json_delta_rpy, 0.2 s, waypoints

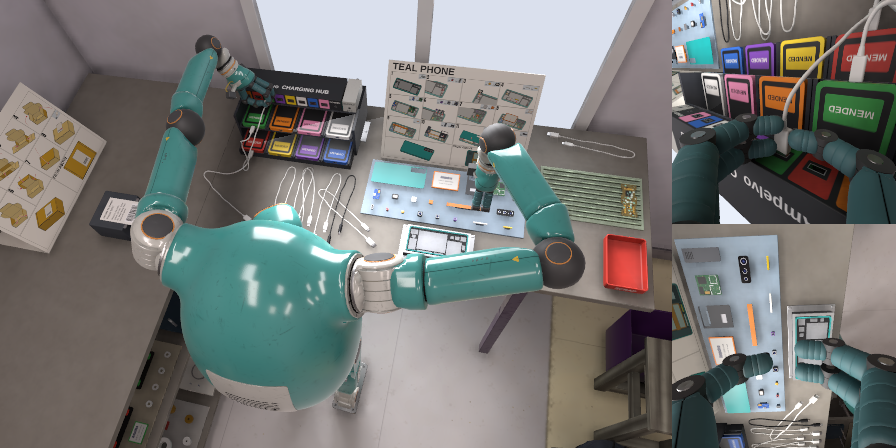R 357 -428 194, 0 0 -100, -100 -1 0, 18, tips 0 -18 129, 12 17 130, -12 17 131. L 615 221 143, -7 -57 -82, 4 82 -57, 6, tips 0 12 129, 12 -8 132, -12 -13 132. Base. Camera -354 -322 1348, 44 18 -88, 21 -97 -9

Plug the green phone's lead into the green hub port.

{"right": {"position": {"x": 2.6, "y": 0.0, "z": -0.7}, "rotation": {"roll": 0.0, "pitch": 0.1, "yaw": 0.0}, "grip": 0.15, "thumb": {"thumb_x": 0.0, "thumb_y": -0.4, "thumb_z": -0.1}, "index": {"index_x": 0.0, "index_y": -0.1, "index_z": 0.1}, "middle": {"middle_x": 0.0, "middle_y": -0.1, "middle_z": 0.1}}, "left": {"position": {"x": 4.3, "y": -0.8, "z": 2.0}, "rotation": {"roll": -0.1, "pitch": -0.7, "yaw": 0.4}, "grip": 0.00, "thumb": {"thumb_x": 0.0, "thumb_y": -12.1, "thumb_z": -7.2}, "index": {"index_x": 0.0, "index_y": 12.1, "index_z": -7.6}, "middle": {"middle_x": 0.0, "middle_y": 11.6, "middle_z": -6.6}}, "base": {"forward": -0.3, "left": 0.0, "turn_left": 0.0}}
